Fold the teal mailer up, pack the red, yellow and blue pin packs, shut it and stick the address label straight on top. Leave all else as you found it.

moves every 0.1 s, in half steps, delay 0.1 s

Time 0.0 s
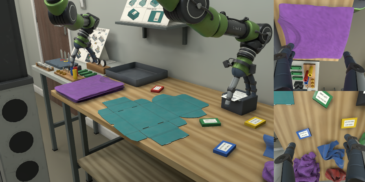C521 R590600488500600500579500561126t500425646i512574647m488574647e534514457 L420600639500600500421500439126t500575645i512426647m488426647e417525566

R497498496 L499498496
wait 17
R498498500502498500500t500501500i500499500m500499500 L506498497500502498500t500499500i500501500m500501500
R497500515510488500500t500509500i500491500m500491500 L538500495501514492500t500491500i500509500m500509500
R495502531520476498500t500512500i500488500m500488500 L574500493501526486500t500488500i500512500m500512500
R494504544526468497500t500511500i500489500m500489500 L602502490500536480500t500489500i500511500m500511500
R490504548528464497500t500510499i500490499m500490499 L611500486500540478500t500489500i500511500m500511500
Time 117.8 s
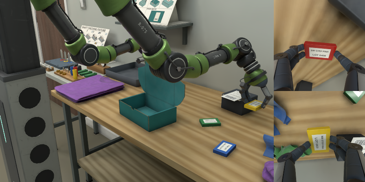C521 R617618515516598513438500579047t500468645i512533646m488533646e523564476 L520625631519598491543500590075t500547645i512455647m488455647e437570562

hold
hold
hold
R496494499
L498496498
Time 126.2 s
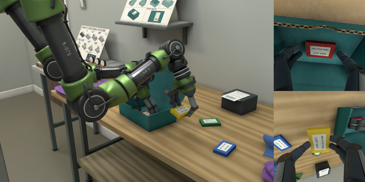C521 R540612493502595531440476576047t500468645i512533646m488533646e459580441 L505634541519598509443504582096t500556645i512442646m488445647e418573518

R485498517 L480392514471512477500t500491500i500508500m500507499
R464500547 L454416526473516474500t500487498i500512500m500511499
R446502575498500498500 L432438539474520470500t500487496i500513498m500511497
R435504589 L421450549476522468500t500487488i500512492m500513490
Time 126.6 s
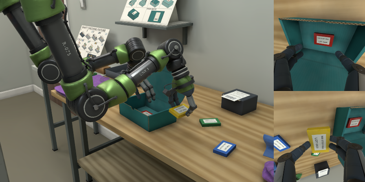C521 R537612496502595531440476576047t500468645i512533646m488533646e459580442 L503616543532594491450524583082t500549645i512449646m488451646e409576522

R431504592498502498500 L422456552476524468500t500487486i500513486m500514485
R431504592498502498500 L428462553476524470500t500488489i500512487m500512488
R433504591 L437470556472522470500t500489494i500511491m500510493
R435506591498500498500 L446476562470522471500t500490498i500511497m500510498
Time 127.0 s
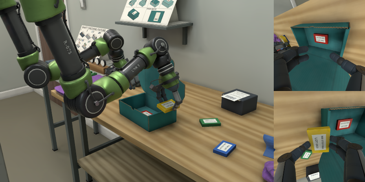C521 R526613511504595530440478577047t500468645i512533646m488533646e457579447 L490608551546584473468545584048t500532631i512467634m488469633e393581524

R433506591 L456488573468516477500t500488499i500510499m500512499
R433504591 L464502586465510484500t500499500i500501500m500501500
R433504591500500498500 L472508584467496498500t500497499i500503499m500503499
R433504591498500498500 L478508571475482510500t500496500i500505500m500505500
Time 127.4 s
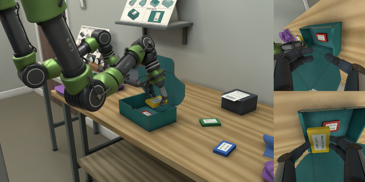C521 R515614527505596528440480578047t500468645i512533646m488533646e456577454 L482606563553570452484564576026t500521629i512477631m488479631e389581527

R444518575493502495500 L484504548487478517500t500495500i500505500m500505500
R465544545486504490500 L492500524494486513500i500505500m500504500
R483558517481504487500 Li500501500
R494558503484504489500 Lt500496498i500503499m500503499
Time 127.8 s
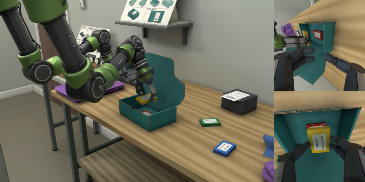C521 R505619541509597522441487580047t500468645i512533646m488533646e455574464 L479607573554567449473571565019t500518629i512482631m488483631e393580533

R498552500486504490500 Lt500499500i500501500m500501500
R498548500488504492500 Li500502500
R498540498491502494500 Lt500502501
R498530498
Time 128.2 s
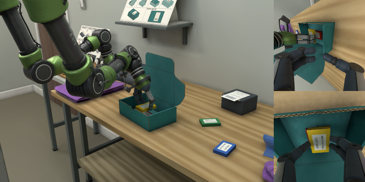C521 R505628542515598514442497581047t500468645i512533646m488533646e455573467 L479607573553568450472570565016t500516629i512483630m488484630e393580533

R500522498
R500516498
R499512496
hold
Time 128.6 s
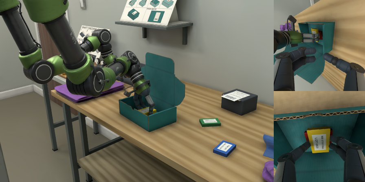C521 R505633541516598512442500582047t500468645i512533646m488533646e455572468 L479607573553568450472570565016t500517629i512484630m488484630e393580533

hold
hold
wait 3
R501498496 L501500496
Rt500511497i500494500
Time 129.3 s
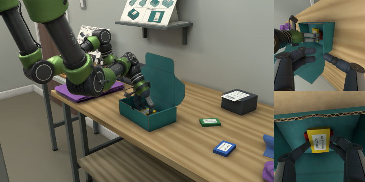C521 R505634541516598512442500582047t500468645i512533646m488533646e455572468 L479607573553568450472570565017t500517629i512484630m488484630e393580533

hold
hold
Rt500508499i500495500m500492499
Rt500502500i500498500m500497500
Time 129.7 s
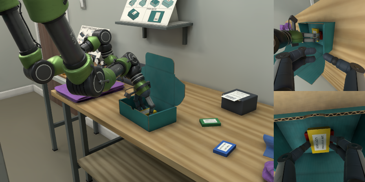C521 R505634541516598512442500582047t500469644i512534647m488533647e455572468 L480607573553568450472570565017t500517629i512484630m488484630e393580533

Rt500499500i500501500m500501500
Rt500498500i500502500m500502500
R500498498500500498500t500497500i500503500m500503500
Rt500496500i500504500m500504500
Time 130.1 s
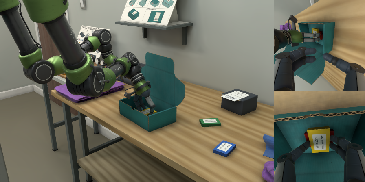C521 R505634541517598512442500582052t500466645i512536647m488535647e455572468 L480607573553568450472570565017t500517629i512484630m488484630e393580533

Rt500491501i500506500m500507500
hold
hold
hold
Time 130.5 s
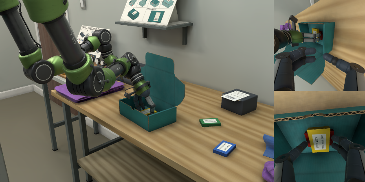C521 R505634541517598512442500582066t500458646i512541647m488542647e455572468 L480607573553568450472570565017t500517629i512484630m488484630e393580533

hold
Rt500499500
R499492496502500502500
R499464496509498506500
R501434496516496509500
R501412494521496513500
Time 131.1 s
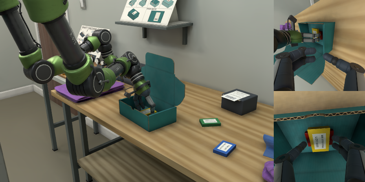C521 R505632541516598513442498581067t500457646i512541647m488542647e455573467 L480607573553568450472570565017t500517629i512484630m488484630e393580533

R506406489519494515500
R528424465514494512500
R558446439507494505500
R579470417502494500500
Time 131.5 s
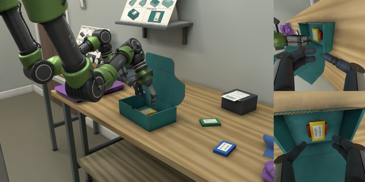C521 R507618539508597525440485579067t500457646i512541647m488542647e455575462 L480607573553568449472570565017t500517629i512484630m488484630e393580533

R587484407498492498500i500501500
R589494405498492498500
R587502405498492498500
R587508405498492498500
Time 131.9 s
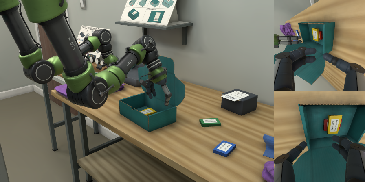C521 R523614523506597525436485575068t500457646i512542647m488542647e459577453 L480607573553568450472570565017t500517629i512484630m488484630e393580533

R587514405497492496500t500499500i500501500m500501500
R587518405497492496500
R585520406497492496500i500501500
R585522406497492496500t500499500m500501500
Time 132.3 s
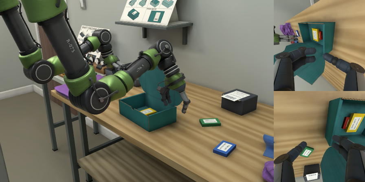C521 R536616509506597524433486573068t500457646i512542647m488542647e461578449 L480607573553568450472570566017t500517629i512484630m488484630e393580533

R585524408499492496500t500499500i500501500m500502500
R585524406497492496500
R585524408498492498500t500499500i500502500
R585522406497492496500t500499500
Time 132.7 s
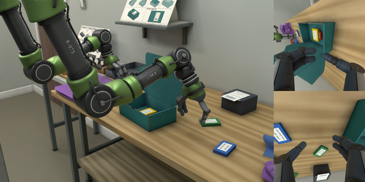C521 R553621491506597524428487569070t500456646i512543647m488544647e466577443 L480607573553568450472570566017t500517629i512484630m488484630e393580533

R585522408499492496500t500498500m500501500
R585520406499490496500
R580516411497490496500
R556510435
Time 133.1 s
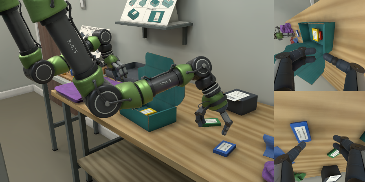C521 R567625477505597523425488565073t500454646i512544647m488544647e471576441 L480607573553568450472570566017t500517629i512484630m488484630e393580533

hold
hold
hold
R498498500
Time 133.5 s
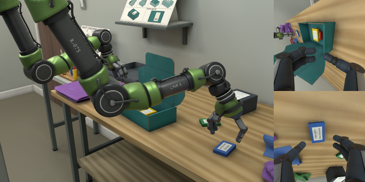C521 R574626469505597523423490563073t500454646i512544647m488544647e475575439 L480607572553568450472570566017t500517629i512484630m488484630e393580533

hold
R498512500497502496500
R498534498492504489500
R496548499490504488500
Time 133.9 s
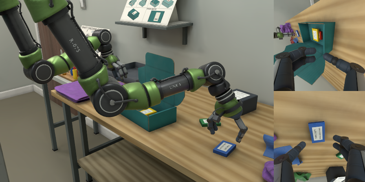C521 R574627469507597521423491564073t500454646i512544647m488544647e474575440 L480607573553568450472570566017t500517629i512484630m488484630e393580533

R496548499490502490500
R498540500495502493500
R498536500
R498528500
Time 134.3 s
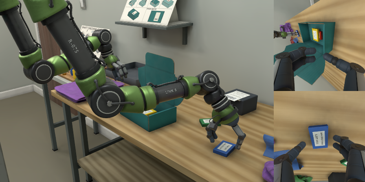C521 R574635469512598517424499565073t500454646i512544647m488544647e473576440 L480607573553568450472570566017t500517629i512484630m488484630e393580533

R498516498500500498500
hold
hold
hold
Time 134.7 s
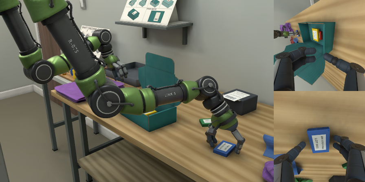C521 R574638469514598516424500565073t500454646i512544647m488544647e472576440 L480607573553568450472570566017t500517629i512484630m488484630e393580533

Rt500504500i500496500m500496500
Ri500495500m500495500
Rt500505500
Rt500505500i500495500m500495500
Rt500505500i500495500m500495500
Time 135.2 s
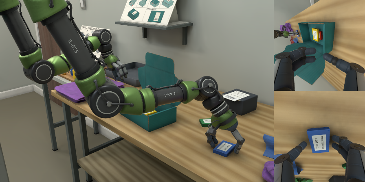C521 R574638469514598516424500565065t500458646i512540647m488540647e472576440 L480607573553568450472570566017t500517629i512484630m488484630e393580533

Rt500505500i500495500m500495500
Rt500505500i500495500m500495500
Rt500505500i500495500m500495500
Rt500505500i500495500m500495500
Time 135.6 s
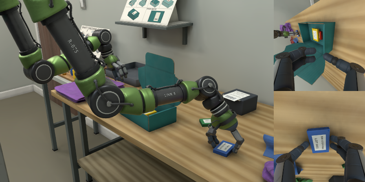C521 R574638469514598516424500565054t500464646i512535647m488535647e472576440 L480607573553568450472570566017t500517629i512484630m488484630e393580533

Rt500505500i500495500m500494500
Rt500501500i500499500m500499500
Rt500505499i500496499m500496499
Rt500509497i500493498m500493498
Rt500512497i500491498m500490498
hold
R498498500i500491499
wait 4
